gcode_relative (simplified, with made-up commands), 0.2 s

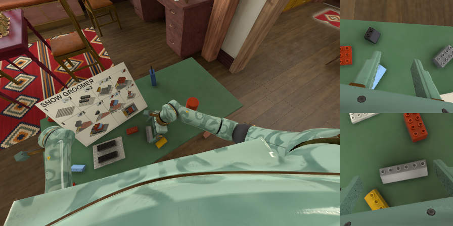R 356 35 78, 0 57 -82, 100 -1 0, 110. L 302 462 124, -8 63 -77, 99 12 -1, 48. Base. Camera 113 -15 686, 47 -11 -88, -23 -97 0

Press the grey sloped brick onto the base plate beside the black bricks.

T1 G91 G1 X0.6 Y0.4 Z-1.6
